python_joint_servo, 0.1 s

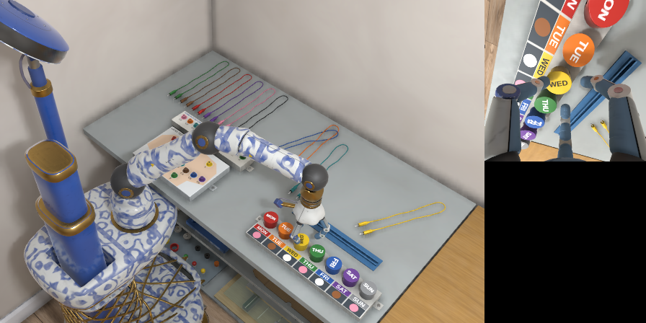R joints 49 45 -35 57 24 85 -77, 300 -522 70, 0 1 -100, 100 -2 0, 56, tips 0 -36 146, 31 18 146, -31 18 146. Torso joints 345. Base. Camera -625 -1068 1487, 52 45 -73, 67 -74 2
arm.servo_j([0.852, 0.791, -0.612, 0.989, 0.424, 1.478, -1.339])
arm.gripper.move(0.056)
arm.move_thumb(0.000, -0.036, 0.146)
arm.move_index(0.031, 0.018, 0.146)
arm.move_middle(-0.031, 0.018, 0.146)
torso.move(0.345)
base.move(0.000, 0.000, 0.000)

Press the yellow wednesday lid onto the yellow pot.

arm.servo_j([0.843, 0.823, -0.601, 0.932, 0.431, 1.498, -1.300])
arm.move_thumb(0.000, -0.035, 0.147)
arm.move_index(0.031, 0.018, 0.147)
arm.move_middle(-0.031, 0.019, 0.146)
